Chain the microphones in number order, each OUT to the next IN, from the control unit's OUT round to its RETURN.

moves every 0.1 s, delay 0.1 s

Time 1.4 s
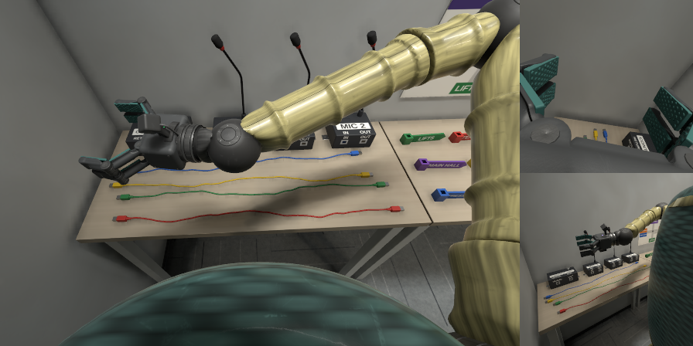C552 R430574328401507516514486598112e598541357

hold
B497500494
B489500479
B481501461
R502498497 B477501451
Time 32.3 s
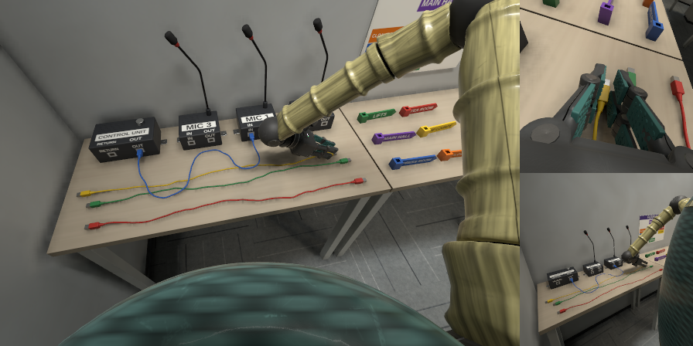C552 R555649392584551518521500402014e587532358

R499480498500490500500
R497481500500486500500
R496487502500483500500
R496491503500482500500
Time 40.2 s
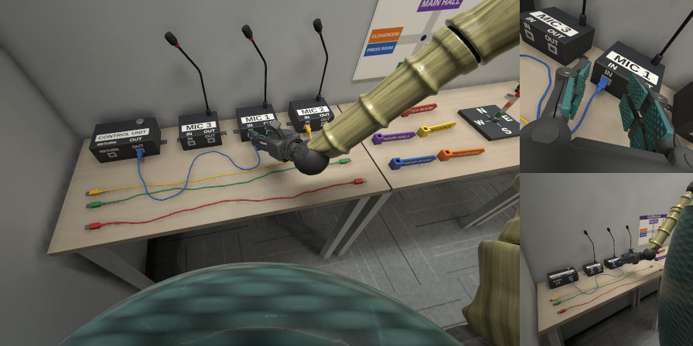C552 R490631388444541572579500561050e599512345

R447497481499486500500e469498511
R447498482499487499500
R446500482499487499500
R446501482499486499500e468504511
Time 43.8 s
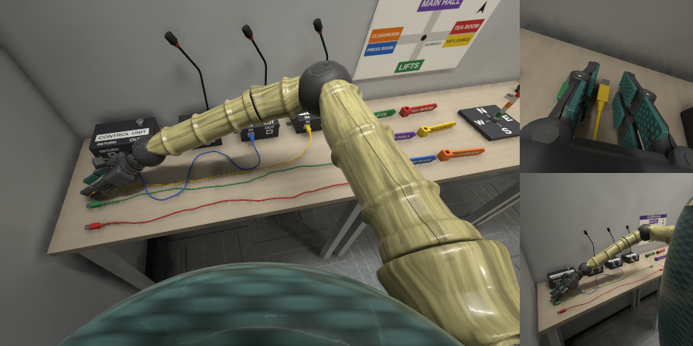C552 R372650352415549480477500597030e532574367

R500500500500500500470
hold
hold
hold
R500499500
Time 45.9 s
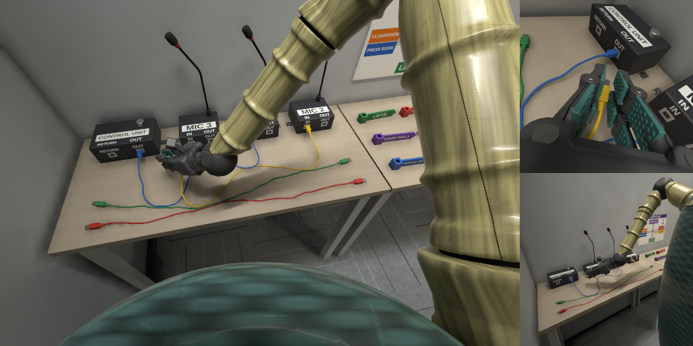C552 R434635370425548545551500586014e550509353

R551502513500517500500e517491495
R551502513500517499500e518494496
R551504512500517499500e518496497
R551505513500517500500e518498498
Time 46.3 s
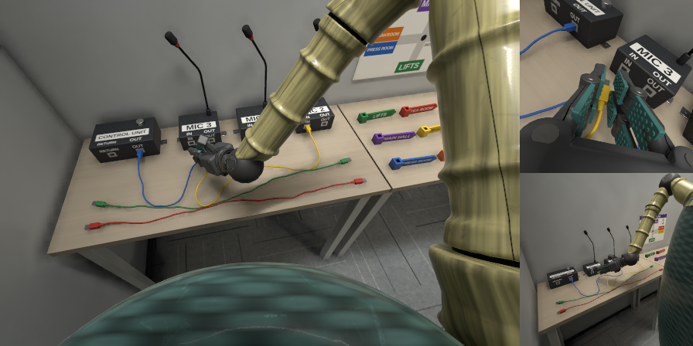C552 R456635375438548562571500571014e558506351

R551505512500517500500e519500499
R551505513500517500500e520501499
R551506512500517500500e520502499
R551506513500517500500e521503499
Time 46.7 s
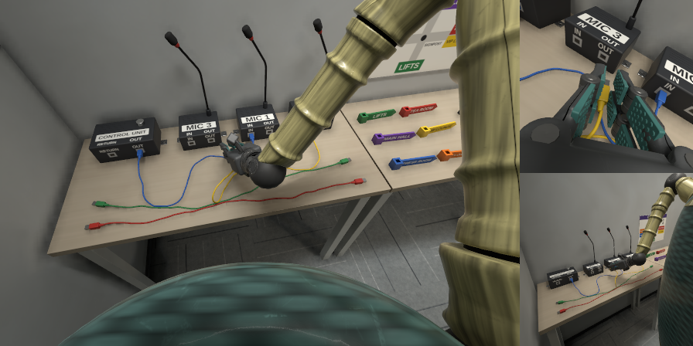C552 R479637381455548575586500551014e568506350

R550506514499516499500e521503498
R548508517499515499500e521505499
R542510519500513500500e518508501
R534511520500511500500e514510502
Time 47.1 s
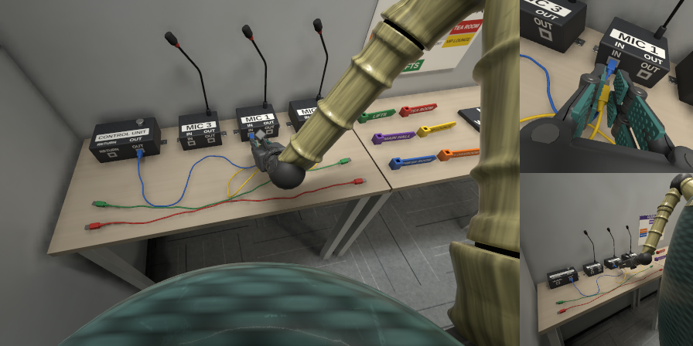C552 R502640388475548584596500529014e577508349

R524510517500507500500e510508502
R514507511500504500500e506506502
R506503505
hold
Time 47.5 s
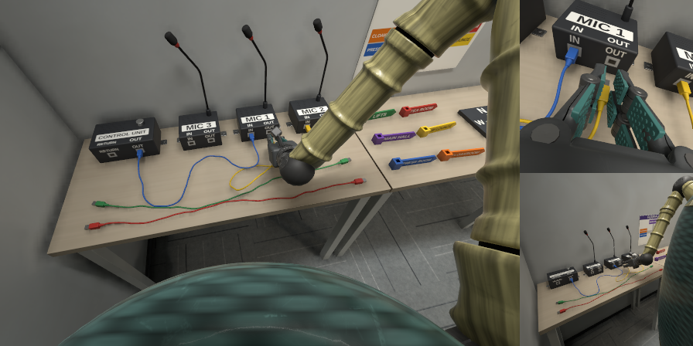C552 R509643394481548585598500522014e581510350

R500500500
hold
hold
R497501509
R495502517
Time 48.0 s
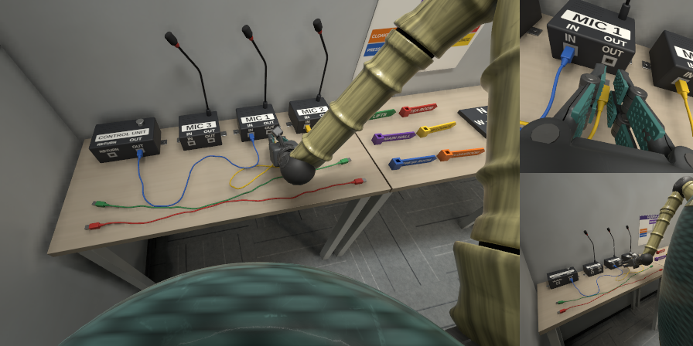C552 R510643394481548585598500522014e581511350

R495502520
R496500519
R497499515e495499500
R497499510
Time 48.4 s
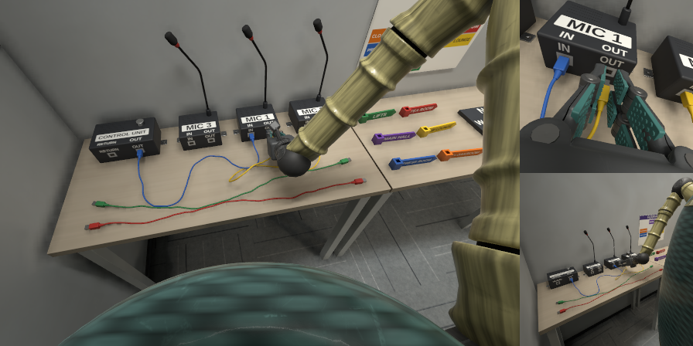C552 R508644402481549585598500521014e579511351

R498499508
R498500507501500500500
R499500504506500501500
R499500501511500502500
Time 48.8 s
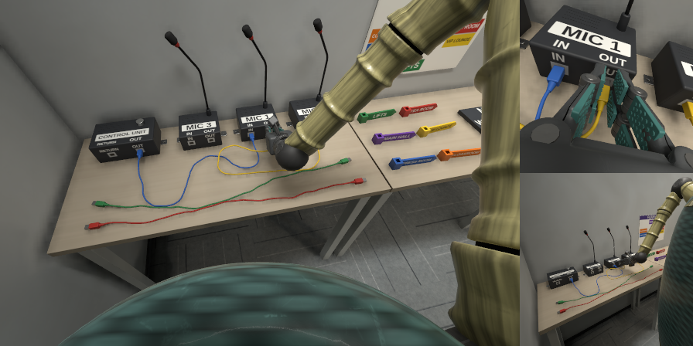C552 R507644406481547586598500521014e579513352

R500499501514500503500
R499498502514500503500e497524512
R498498507510500502500
R497498512
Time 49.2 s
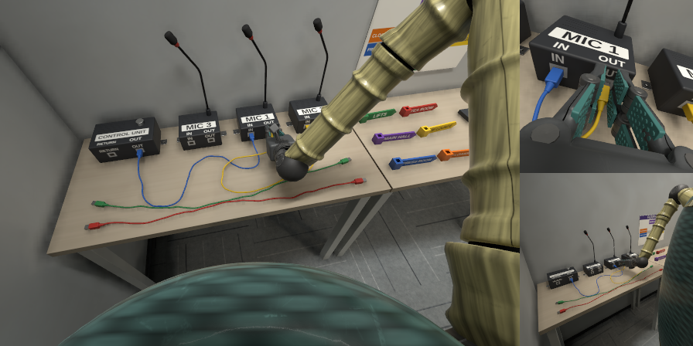C552 R507645405480533592598500521014e579521356

R496498516
R496500517503500501500
R497500513
hold
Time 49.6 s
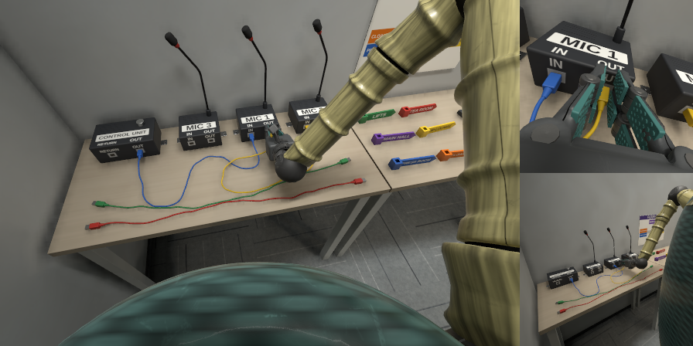C552 R506644408480532593598500521014e579521356

R498500507
R499500502
R499500500e496504502
R499500499
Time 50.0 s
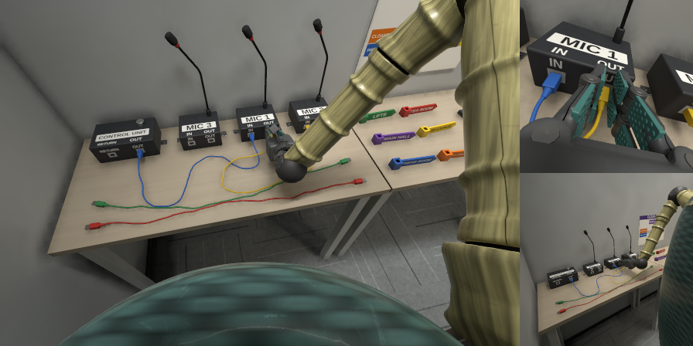C552 R507644407480530593598500521014e579522356

R499500499
hold
hold
R500500499501500500516
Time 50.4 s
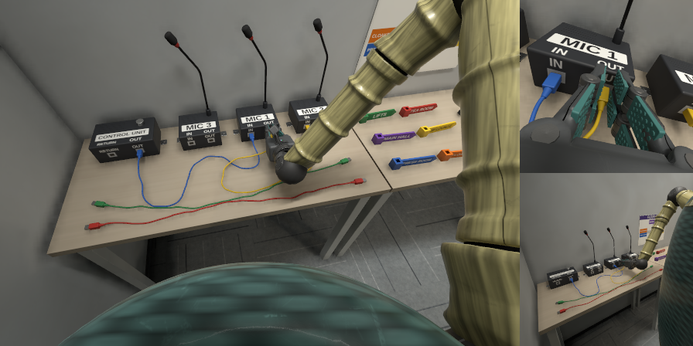C552 R507644407480530593598500521014e578522356

hold
hold
hold
R500496497499500500500
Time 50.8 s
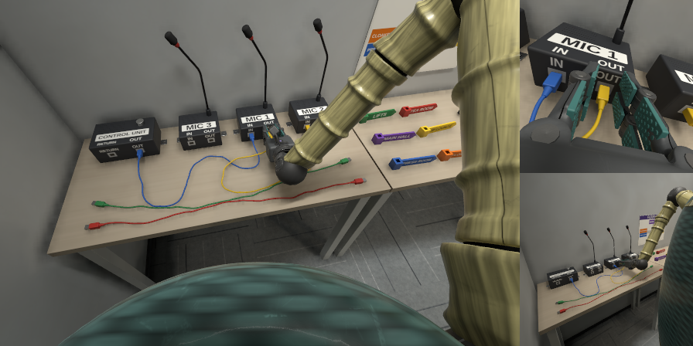C552 R507644407480529593598500521030e578522356

R501491492498500500500
R505485487497502499500
R511482484496506499500
R517483485495510500520e504479488
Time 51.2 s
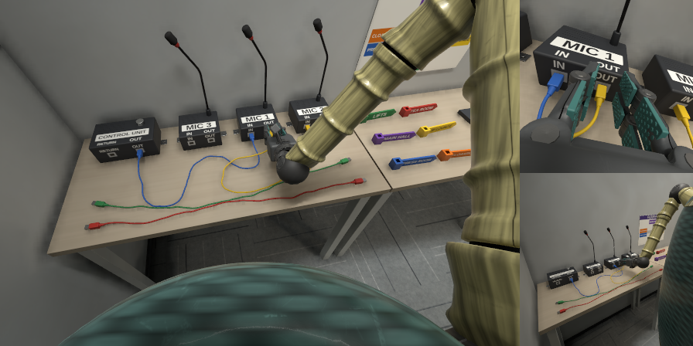C552 R510638401485534593599500516030e581516353

R522488487496515500500
R525492490497518500500
R526494491497519500500
R527495491497518500500
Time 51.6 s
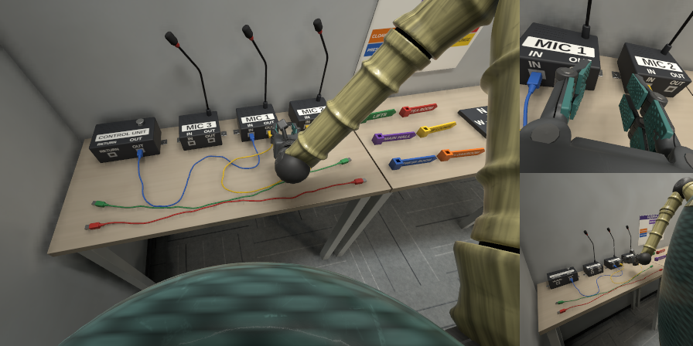C552 R521634396508539592600501491050e583511350

R527496490498518500500e502498498
R527498491498519500500e502499499
R526499492497519500500e504502500
R527500492497519501500e507504500
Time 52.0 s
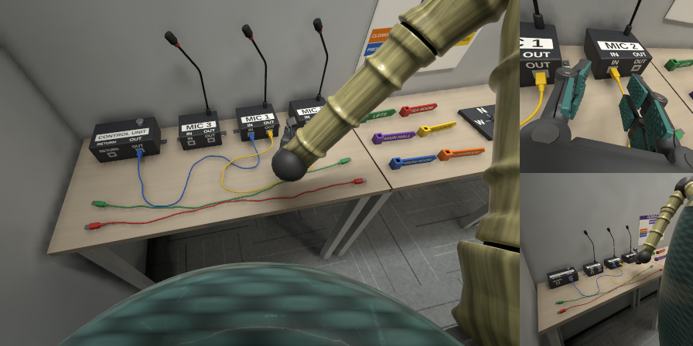C552 R531633393529542586595500468050e585511349

R528502491498519501500
R527504491498519501500
R527504491498519501500
R527505491498519501500
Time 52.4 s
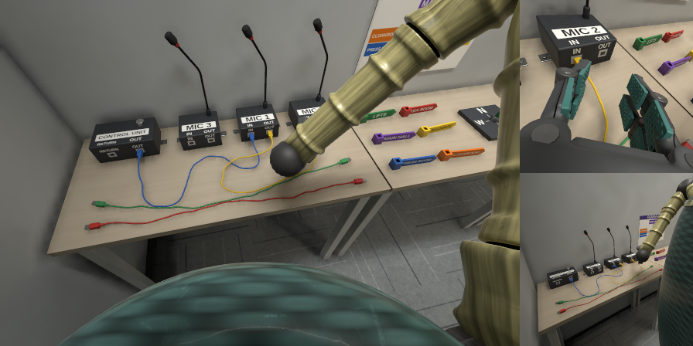C552 R543635389550545574582500443050e590514349

R527506492498519501500
R527507492498518502500
R528507491498518502500
R527507492498518502500
